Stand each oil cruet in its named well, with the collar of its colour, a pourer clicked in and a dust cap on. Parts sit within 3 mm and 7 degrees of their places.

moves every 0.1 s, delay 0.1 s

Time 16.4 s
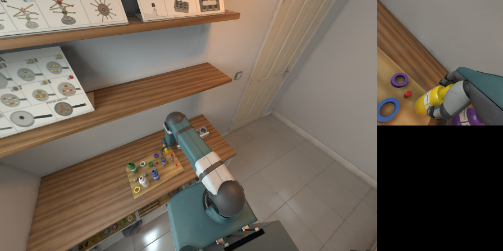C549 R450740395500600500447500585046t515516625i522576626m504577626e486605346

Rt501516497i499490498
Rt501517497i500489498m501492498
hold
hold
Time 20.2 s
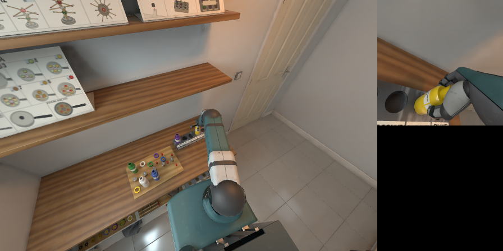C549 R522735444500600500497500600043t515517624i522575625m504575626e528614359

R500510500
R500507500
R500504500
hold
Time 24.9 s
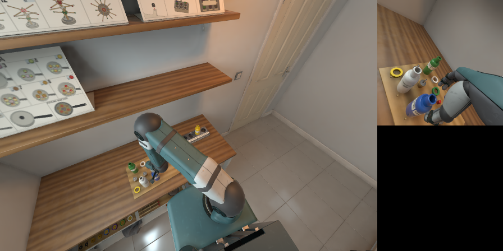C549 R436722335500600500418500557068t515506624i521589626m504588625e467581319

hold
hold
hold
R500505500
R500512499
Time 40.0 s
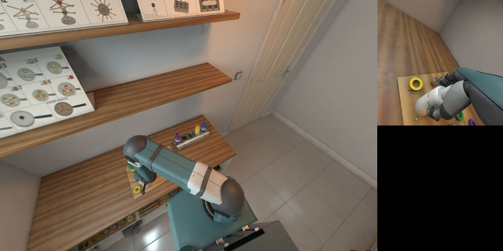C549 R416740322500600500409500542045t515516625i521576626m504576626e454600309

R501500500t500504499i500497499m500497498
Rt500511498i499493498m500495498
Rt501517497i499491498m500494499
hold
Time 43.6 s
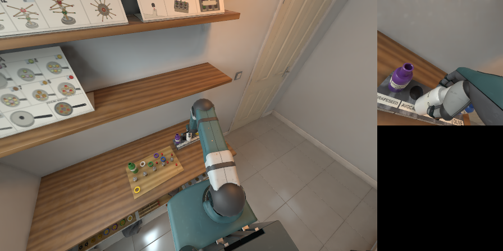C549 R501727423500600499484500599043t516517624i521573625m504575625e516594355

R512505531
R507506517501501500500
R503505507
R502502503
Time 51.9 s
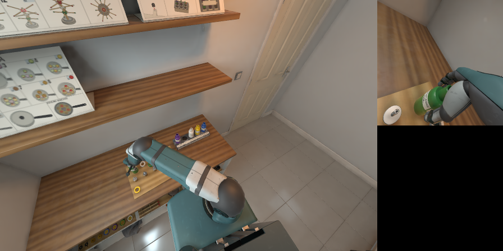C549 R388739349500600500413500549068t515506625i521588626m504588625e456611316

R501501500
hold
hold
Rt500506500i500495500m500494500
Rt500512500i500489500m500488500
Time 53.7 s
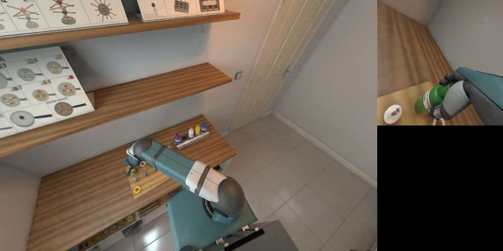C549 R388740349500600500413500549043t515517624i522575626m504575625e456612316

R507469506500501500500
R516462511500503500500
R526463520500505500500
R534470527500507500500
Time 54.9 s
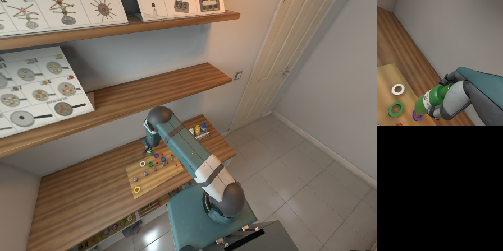C549 R425713377499600500431499572043t515517624i522575626m504575625e476582330

R545487533500510500500
R544487533500510500500
R544487534500510500500
R544487534500510500500
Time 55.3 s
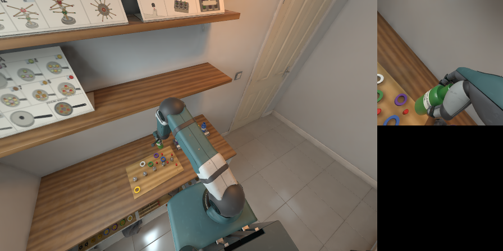C549 R443708391500600500442500582043t515517624i522575626m504575625e486577336

R544487534500510500500
R544486534500510500500
R544486533500510500500
R544487533500510500500
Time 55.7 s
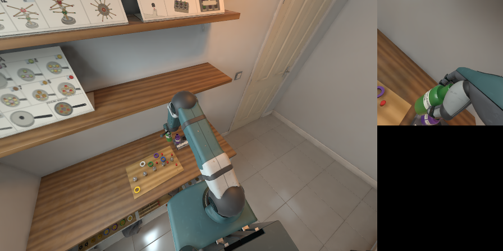C549 R461702405500600500455500589043t515517624i522575626m504575625e497574341

R544489533500510500500
R544494533500509500500
R540506530500508499500
R534520525500507500500
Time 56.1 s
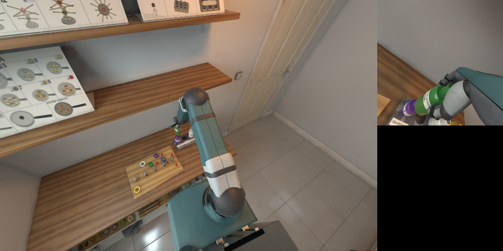C549 R479698419500600500469500595043t515517624i522575626m504575625e507574345

R524536517500505500500
R514547510
R507552504
R503549501501500500500t502517497m500493499
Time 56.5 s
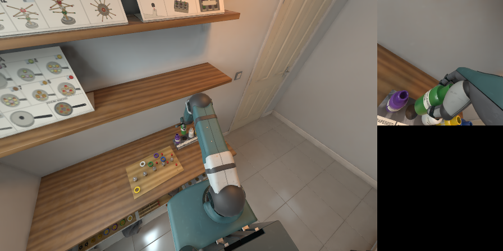C549 R489712427500600499476501597043t515517624i522575626m504575625e511586352

R501536499
R500522499
R499511499
R499505499
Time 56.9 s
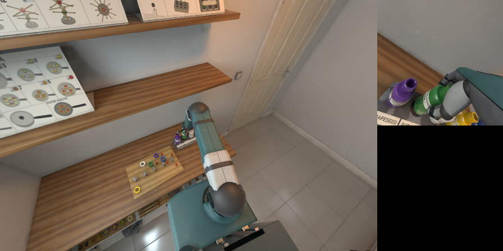C549 R490728427500600500476500597043t516517624i522575626m504575626e511600355

hold
hold
hold
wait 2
R501503500
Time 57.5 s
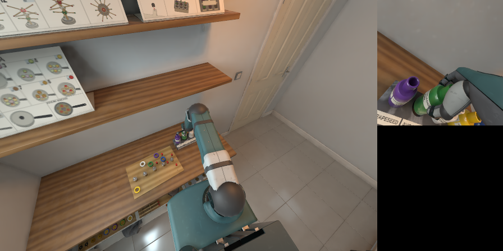C549 R490729427500600500476500597043t516517624i522575626m504574626e511601356

R502507500
R502509500
R501510500
R501512500
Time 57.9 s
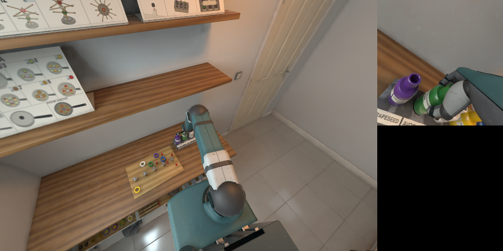C549 R490733427500600500476500597043t516517624i522575626m504574626e511603356

R500513500
R500512500
R500510500
R500507500
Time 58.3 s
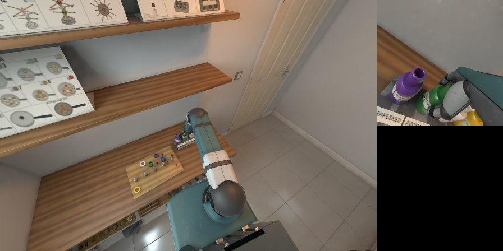C549 R490738427500600500476500597043t516517624i522575626m504574626e511609357

R500504500
hold
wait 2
Rt500508499i500494499m500497499
Rt499500500i500499500m500499500
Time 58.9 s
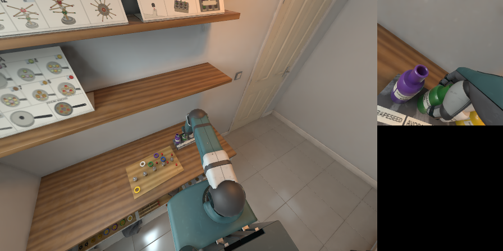C549 R490740427500600500476500597043t516517624i522575626m504574626e511611357

Rt500498500i500502500m500502500
Rt500496500i500505500m500505500
Rt500494500i500508500m500509500
Rt500495500
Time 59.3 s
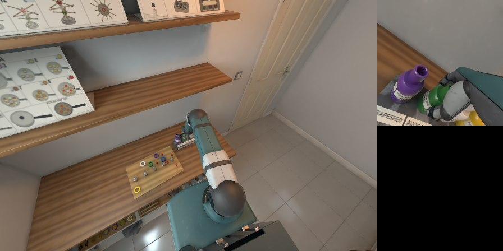C549 R490740427500600500476500597048t516514624i522577626m504577626e511611357

Rt500498500i499503500m500504500
R500498500t500499500i499502500m500502500
R500492500
R500484500500501500500
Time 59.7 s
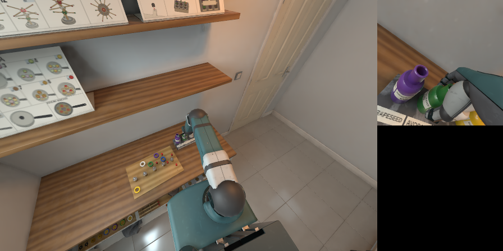C549 R490739427500600500476500597059t516509625i521583626m504584626e511610357

R501471500
R499462499500500500500
R493468496500499500500
R485481492499497500500
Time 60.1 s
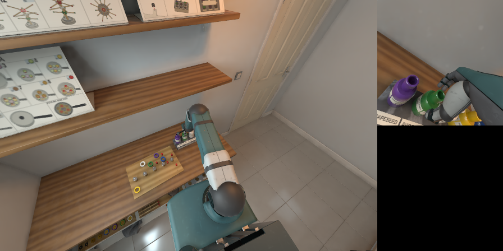C549 R490728427500600501477499597061t516509625i521584626m504584626e511600356

R472495486499494500500
R461504481500492500500
R455510477500491500500
R453512475500490500500
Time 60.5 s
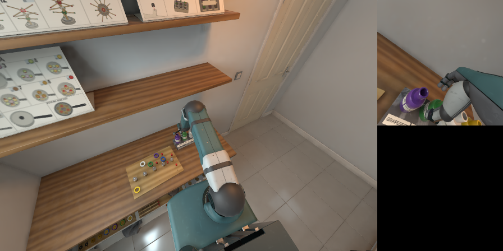C549 R479724421500600500469500595061t516509625i521584626m504584626e505596353

R452512475500490500500
R452513475500490500500
R452513475500491500500
R452513474500491501500
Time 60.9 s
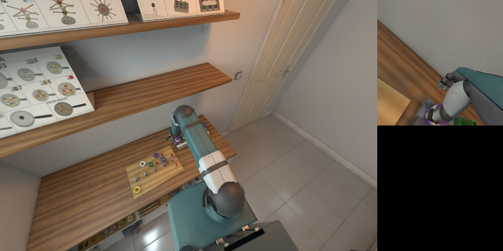C549 R460730411500600500456500590061t516509625i521584626m504584626e494599349

R454513472500491501500
R455513470500490500500
R458513466500490500500
R463514462500491500500
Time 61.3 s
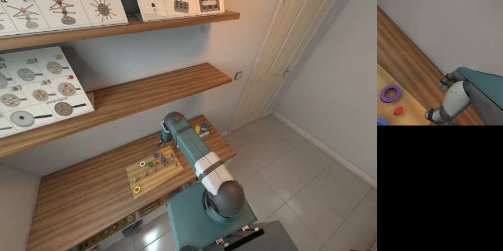C549 R440735400500600500444500583061t516509625i521584626m504584626e483605344

R471520463500492500500
R479525469500494500500
R488524481500496501500
R494519492
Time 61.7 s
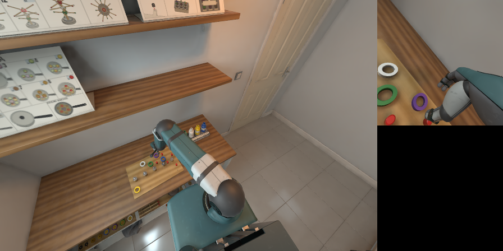C549 R428744386500600500434500575061t516509625i521584626m504584626e475611338

R499511497
R500503499500500500500
hold
hold
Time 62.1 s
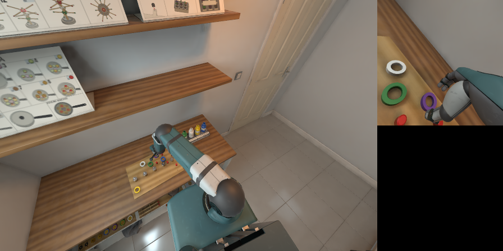C549 R427749383500600500433500574061t516509625i521584626m504584626e473616337

hold
R500505500t500503500i500499500m500499500
R500510500t500508499i500496499m500497499
R500516500t500504500i500498500m500498500
R500519500t499499500
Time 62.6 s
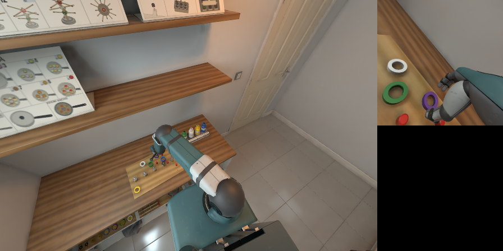C549 R427751383500600500433500574056t516512624i521583625m504583626e473618337

R500515500i500501500
R500509499
R500505499t500499500
hold
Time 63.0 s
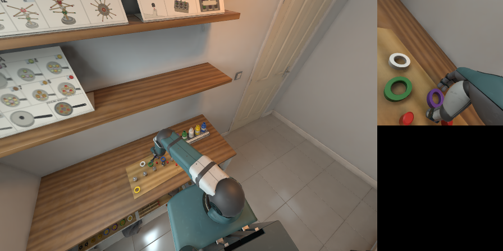C549 R427757383500600500433500574056t515511624i521582625m504582626e474625337

hold
hold
Rt500512500i500488500m500488500
hold
Rt500512500i500488500m500488499
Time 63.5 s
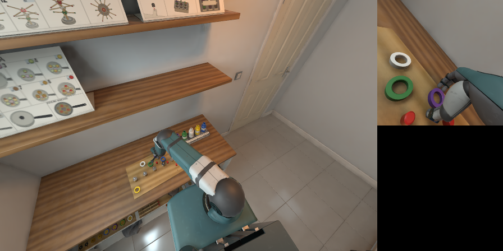C549 R426758383500600500433500574052t515513625i521580625m504580626e474625337

Rt500499500i501500500m500499499
Rt500504499i500498499m500499499
Rt501510498i500495499m500497499
Rt501514497i499492499m500496499
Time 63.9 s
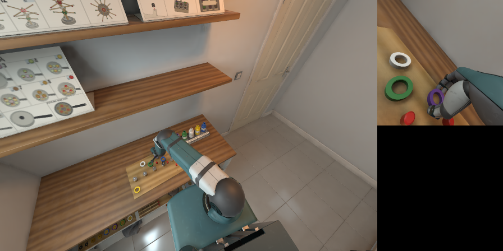C549 R426758383500600500433500574041t515518625i521573625m504573625e474625337

Rm500495499
Rt501513498i499491499m500494499
Ri500490498
hold
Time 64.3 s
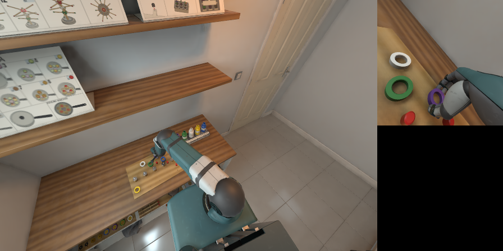C549 R426758383500600500433500574038t515520624i521573626m504573625e474625337

Ri500491498
hold
R501495500
R501487501
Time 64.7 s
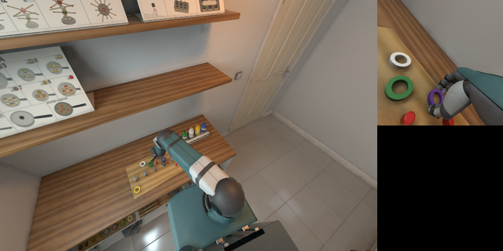C549 R426758383500600500433500574038t515519624i522572625m504572626e474625337

R506476505500501500500
R516466512500504500500
R526462520500506500500
R534464525499508500500
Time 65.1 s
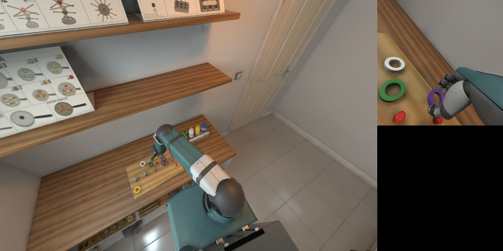C549 R430748386500600500435499576038t515519624i522572625m504572626e475615339

R538467528499509500500
R539470529500509500500
R540471530500509499500
R541471530500509499500
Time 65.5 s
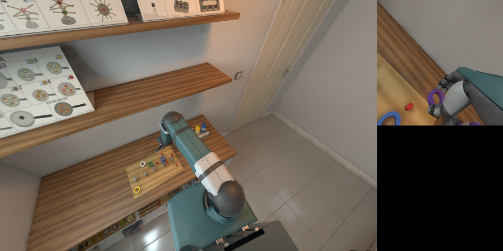C549 R444734397499600500445499583038t515519624i522572625m504572626e484601344

R541471530500509499500
R541472531500509500500
R540476530499509500500t500514497
R538483528499508500500
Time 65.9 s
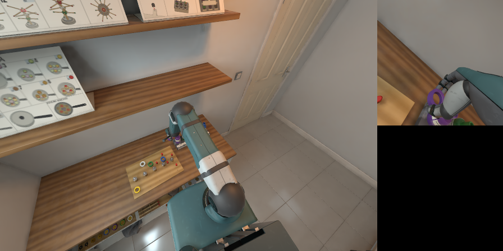C549 R461722409500600500457499590038t515519624i522572625m504572626e495591348

R530494522500506500500
R518505512500503500500
R508509505500501500500
R503507502
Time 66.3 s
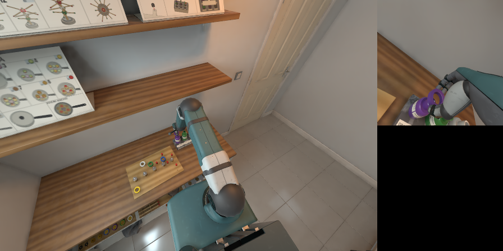C549 R473718418500600500465500594038t515519624i522572625m504572626e502590350

hold
R502501500500500500500
R501500500
hold
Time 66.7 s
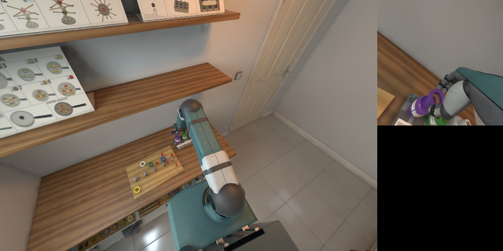C549 R474720418500600500466500594038t515519624i522572625m504572626e502591351

hold
hold
R500503500
R500506499
R500508499
